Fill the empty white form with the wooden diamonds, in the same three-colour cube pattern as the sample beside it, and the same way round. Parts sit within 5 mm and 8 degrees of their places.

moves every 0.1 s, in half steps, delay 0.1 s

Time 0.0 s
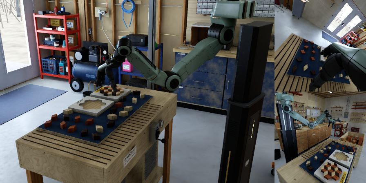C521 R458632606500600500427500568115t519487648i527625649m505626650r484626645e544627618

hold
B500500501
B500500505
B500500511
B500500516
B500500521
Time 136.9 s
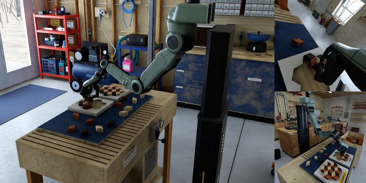C521 R419688701501600498400501492013t523534629i523578631m508554576r486552568e506645648

hold
R502506499504498502500
R501512497508498502500
R498518497
R496520498503500501500
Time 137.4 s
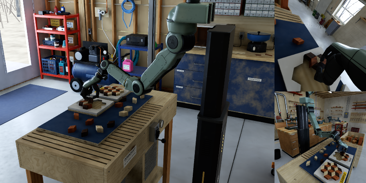C521 R419689700501600501400501491013t523534629i523578631m508554576r486552568e507646646

R496522500
R496520500
R496514500
R497510499
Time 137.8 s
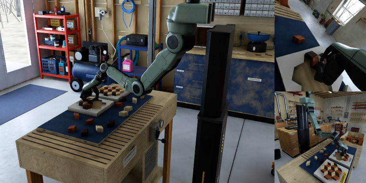C521 R418694700500600502400501491013t523533629i523578631m508554576r486552568e507647646

hold
R500502500
R500502500
hold
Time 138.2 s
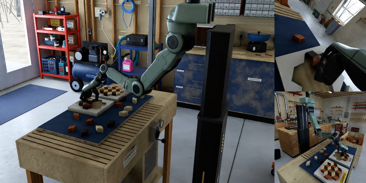C521 R418695700500600502400500491013t523534629i523578631m508554576r486552568e507647646

hold
hold
R500502500t500503499i501496498
R500504500t501500500i500499500
Rt500499500i500501500
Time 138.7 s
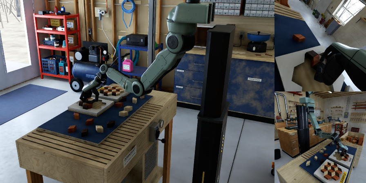C521 R418696700500600502400500491013t523533629i524577631m508554576r486552568e507647646

R500496500
R501484497t500498500i500502500
R504472491500498500500t499496500i499505500m500499505r500498505
R512472464500496500500t500495500i499506500m500500507r500499506
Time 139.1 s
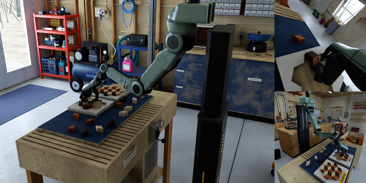C521 R418692699500600502400500491017t523531629i523580631m508554577r486552569e507647645

R522480431500492500500t500497500m500500507r500499506
R531490397497488499500m500500507r501499506
R538496374497486499500m500499506r501498505
R541502367499486498500m500499505r501498504
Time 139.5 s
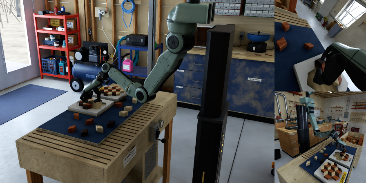C521 R423690682500600502401500484022t523528629i523584631m508554586r486550576e512654637

R543502366497486499500
R543502366497484499500r500500501
R543502366496484498500
R543502366496484498500
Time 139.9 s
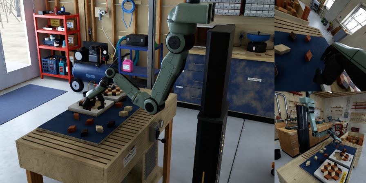C521 R434690649499600502404500472021t523528629i523584631m508553589r487549579e528666617

R541502367497486499500
R537510379497486499500
R531518397496488498500
R522528427496492498500
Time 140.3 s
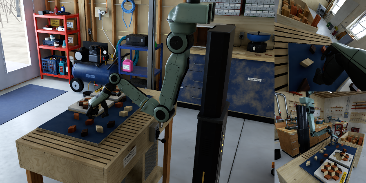C521 R443692623500600501407500463021t523528629i523584631m508553589r487549579e540669605

R514532455497494499500
R508524479
R503512493
hold
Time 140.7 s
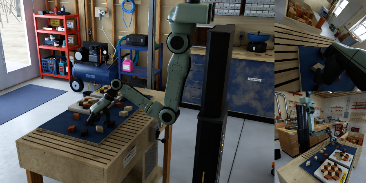C521 R445697617500600500408500460021t523528629i523584631m508553589r487549579e545670602

hold
hold
R500514500t500501499i500499499
R502524499t500503499i501497499m500500499r500500499
R502518499t500502500i500498500m500500501r500500501
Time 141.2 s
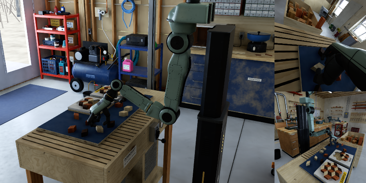C521 R445699617500600500408500460021t523528629i523584630m508553589r487549579e546670602

Rt500501500i500499500m500500501
Rt500503499i500497499m500500498r500500499
Rt500499500i500499500m500499500r500499500
Rt500501500i501497500m500500499r500500499
Rt499501501i500498501m500500501r500500501
Rt499504500i500495500
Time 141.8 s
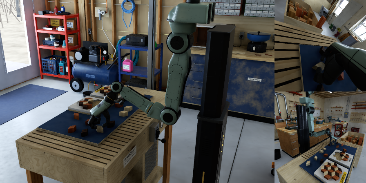C521 R445700617500600500408500460016t523531628i523580630m508552589r487548579e546670602

Rt499504500i500495500m500500501
Rt500504500i500495500
Rt500500499i500499499
Rt501503498i501496498m500500498r500500498
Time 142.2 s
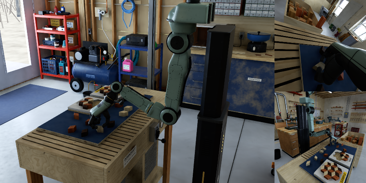C521 R445700617500600500408500460012t522533629i523577631m508552589r487549580e546670602

Rt501505497i501494496m500500496r500500496
Rt501506498i501494497
Rm500500496r500500496
Rm500500496r500500497
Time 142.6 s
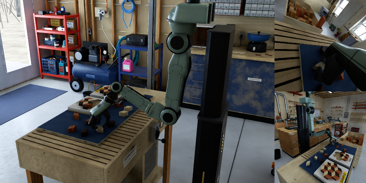C521 R445700617500600500408500460012t522533629i523578631m508552585r487549576e546670602

Rm500500496r500500497
Rm500500496r500500497
R500496500
R500480500m500500496r500501497
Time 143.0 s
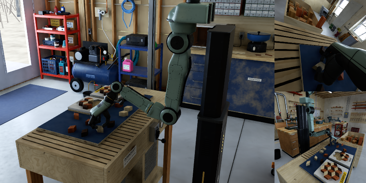C521 R445700617500600500408500460012t523533629i523577631m508552580r487549572e546670602

R498462501
R496446512500506500500m500501497r500501497
R491442530500516500500
R477460564500536500500m500501499r499501498
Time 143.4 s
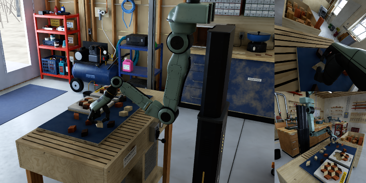C521 R444689620500600500406500466013t523533629i523577631m508553576r487550568e542670604

R465482598499554498500
R459494614497562499500
R455498623500568500500
R457500625500570500500
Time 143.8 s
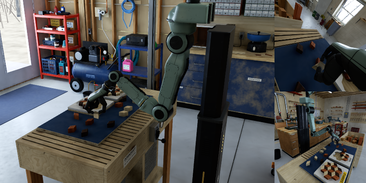C521 R436687640500600498400500504013t523533629i523577631m508554576r486551567e536669608

R455500623500568500500
R455500623502570499500
R457502622503568501500
R461502613503562501500
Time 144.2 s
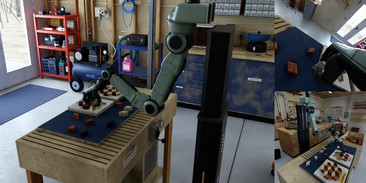C521 R425687671500600496420502560013t523533629i523577631m508554576r486551567e520663618

R467502597503554501500
R477504567503538501500
R485504540503524501500
R493504519503512501500
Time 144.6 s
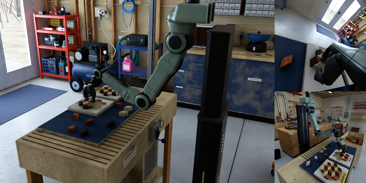C521 R419687687499600497442502581013t523533629i523577631m508554576r486551567e511658625

hold
hold
hold
hold
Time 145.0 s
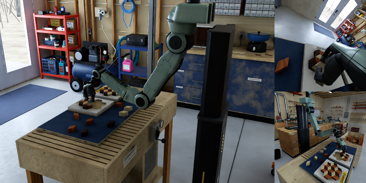C521 R419688688499600498443501582013t523533629i523577631m508554576r486551567e511658625

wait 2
R500506500501498494500
R499512498502498492500
R496516500
R494516502t499506497r500501500
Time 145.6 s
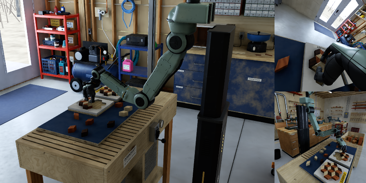C521 R419690688502600498442503581013t523533629i523577631m508554576r486551567e510657625

R494514499
R496512498
R497510499
R498510501
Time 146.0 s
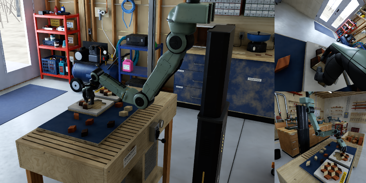C521 R418693688502600498442503582013t522533629i523578631m508554576r486552567e510657624

R500510500
R500510500
R500506500
R500504500
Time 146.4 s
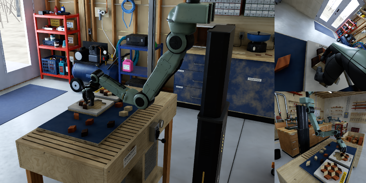C521 R418695688502600498442503582013t522533629i523578631m508554576r486552567e510657624

hold
hold
hold
R500502500t500503499i501497499
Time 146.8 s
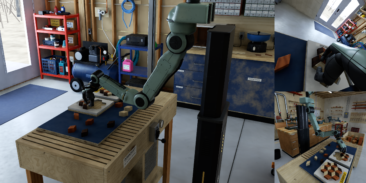C521 R418695688502600498442503582013t522533629i523578631m508554576r486552567e510657624

Rt499500500i500499500
Rt500499500i500501500
R500498500
R499486498500498500500t500498500i499502500
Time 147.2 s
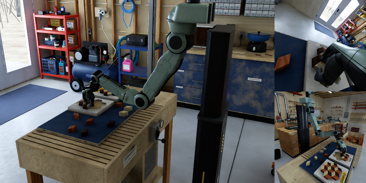C521 R418696688502600498442502582014t522533629i523578631m508554576r486552567e510657624

R500472493500496500500t500496500i499505500m500499506r500498505
R505472466500486500500t500495500i499506500m500498509r500499506
R511480436500476500500m500498509r500499506
R516490409501466502500t501499500m500500507r501499506
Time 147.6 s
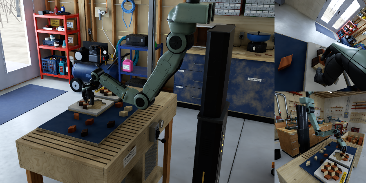C521 R418691683502600499436502577020t522528629i523583631m508552583r486550572e513659621

R518496391501456502500r501499506
R520500383500452500500m500501503r500499505
R519504386498454501500
R516512395498458501500
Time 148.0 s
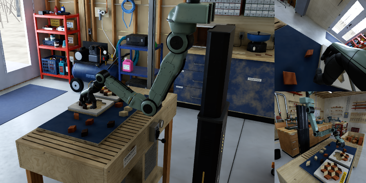C521 R422689662501600501417500556021t522528629i522585631m508552588r487549579e521664614

R514520410498464501500
R511526436497474499500
R506530461497484499500
R503524482498492501500
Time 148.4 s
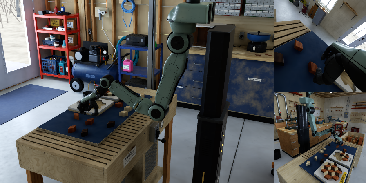C521 R426694641500600501405500530021t523528629i522585631m508552589r486549580e531668607

R501514494
R500506500
hold
hold
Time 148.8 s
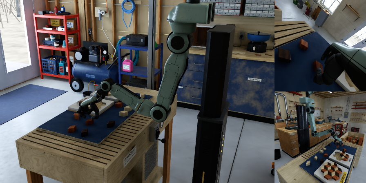C521 R426697640500600501404500528021t523528629i522585631m508552589r486549580e532668607

R500514500t499502500i500498500
R500524500t500502499i501498499
R502516499t500504499i501496499m500500498r500500498
Rt500500499i500499500m500500501r501500500
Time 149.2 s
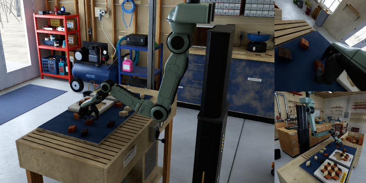C521 R426700640500600500404500528019t522530629i523583630m508552589r486549580e533668606

R499500498t500501500i500498500m500500499r500500499
Rt500499501i500501501m500500501r500500501
R500500500t500500501
Ri500501500
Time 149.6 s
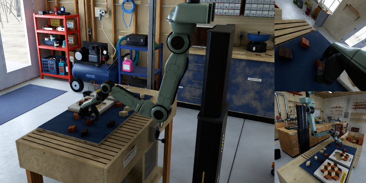C521 R426700640500600500404500528018t522530629i523582631m508552589r486549579e533668606

Rt500503500i500496500
Rt500505500i500495500
Ri500495500
Ri501495500
Rt500499499i500498499
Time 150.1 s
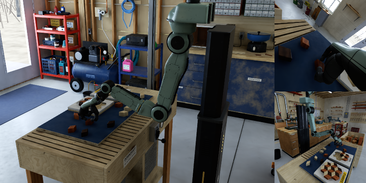C521 R426700640500600500404500528012t522534629i523578631m508552589r486549580e533668606

Rt500501498i501496498m500500498r500500498
Rt501505497i501494497m500500496r500500496
hold
Rt500507497i501493497m500500496r500500497
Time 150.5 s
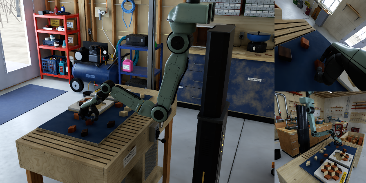C521 R426700640500600500404500528013t523533629i524577631m508553586r486549577e533668606

Rm500500496r500500497
Rm500500496r500500497
Ri501492497m500500496r500501497
Rm500500496r500501497
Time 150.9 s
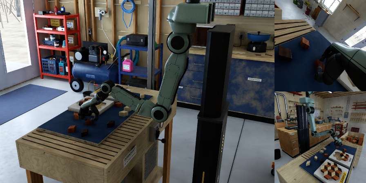C521 R426700640500600500404500528012t523533629i523578631m508553582r486549573e533668606

R500490500
R500470500m500501497r500501497
R500452507499502498500
R499442517499506498500
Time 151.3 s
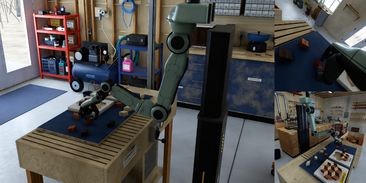C521 R426696640500600500404500528013t523534629i523578631m508553577r486550570e531668607

R497450544500514500500t500506498m500501499r500501498
R494470580500522500500
R493488604497528499500
R493498616497532499500
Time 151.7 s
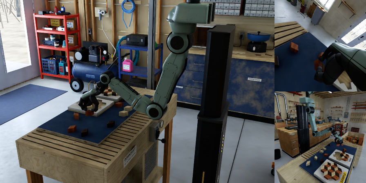C521 R425687653500600499409500541013t523533629i523577631m508554576r486551567e524665613

R494500620500534500500
R493500619500534500500
R494500618500534500500
R494498618501534502500
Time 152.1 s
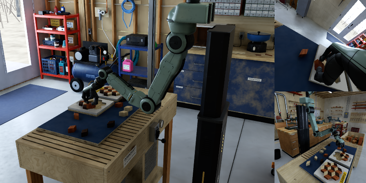C521 R423687679500600497422502563013t522533629i523577631m508554576r486551567e516660624

R494500613503532501500
R494502601503528501500
R496504579501522502500
R496504550503516501500
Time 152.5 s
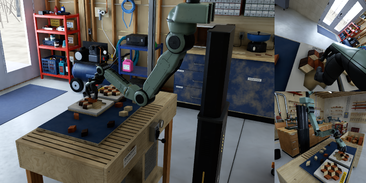C521 R422687701499600497437502577013t522533629i523577631m508554576r486551567e510655632

R497504525
R498502508502502499500
R500500500500502500500
hold
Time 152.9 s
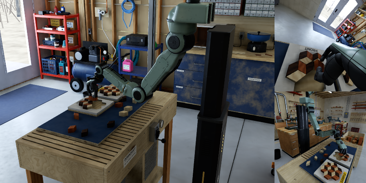C521 R421688708499600497443502582013t522533629i523577631m508554576r486551567e508652636

hold
hold
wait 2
R499506498509500492500
R498512497515500486500
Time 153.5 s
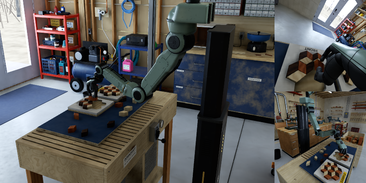C521 R421688708500600498443501582013t522533629i523577631m508554576r486551567e507652635

R496516498510500489500
R494520499
R496520500
R496520500
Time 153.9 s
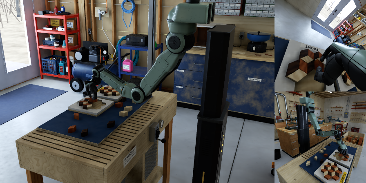C521 R421692708506600504443500582013t522533629i523577631m508554576r486551567e506652633

R496516500
R497512499
hold
R500502500
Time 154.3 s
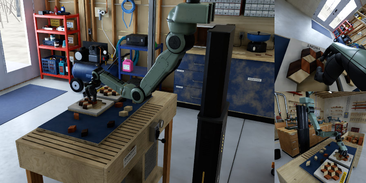C521 R420695708506600504443500582013t522533629i523577631m508554576r486551567e506652633

hold
hold
R500500500
hold
hold
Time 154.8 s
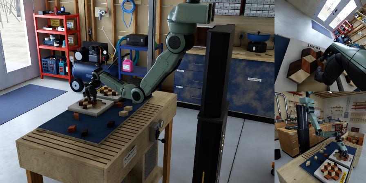C521 R420695708506600504443500582013t522533629i523577631m508554576r486551567e506652633

R500502500t500503498i501496498
R500504500t501500500i500499500
Rt500499500i500501500
R500498500
R501484497t500498500i500502500
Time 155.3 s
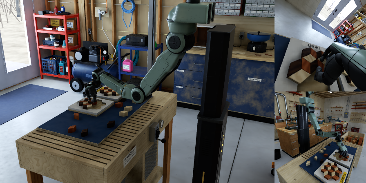C521 R420696708506600504443500582014t523533629i523577631m508554576r486551567e506652633

R505470492t499496500i499505500m500499506r500498505
R517472468500504500500t500495500i499507499m500498509r500499506
R533482436498508501500t500497499m500498509r500499506
R548490408498510501500m500500507r500499507
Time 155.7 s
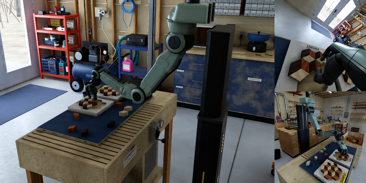C521 R423691703506600504445500583021t522528629i523584631m508553583r486550572e510656629

R558496390498514501500m500500505r500499506
R561502380498514501500r500499505
R561502380497514502500i500499500
R562502382497516502500
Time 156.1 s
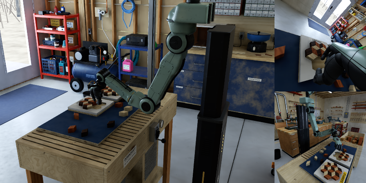C521 R435690679504600503453499588022t523528628i522585630m508552589r486549579e524665613

R562502382497516502500
R561502380496514500500
R561504383496514500500
R555512393496512500500
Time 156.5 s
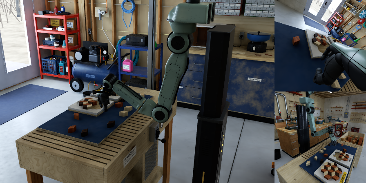C521 R449690653501600502464499593021t523528628i523584630m508552589r486549580e540670602

R548520408497510499500
R533528434497508499500
R520532461497506499500
R510524482
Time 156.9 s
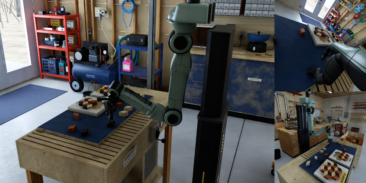C521 R458694635500600501471499596021t523528628i523584630m508552589r486549580e551670599

R503514493
hold
hold
hold
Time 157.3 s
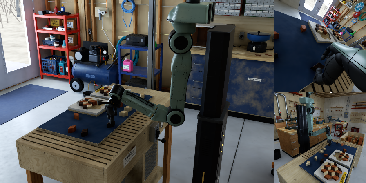C521 R459697634500600500472500596021t523528628i523584630m508552589r486549580e552670599

R500512500t499503500i500498500
R499524498t500502500r500500499
R499518498t500501500i500499500r500500501
Ri500499500r500500501
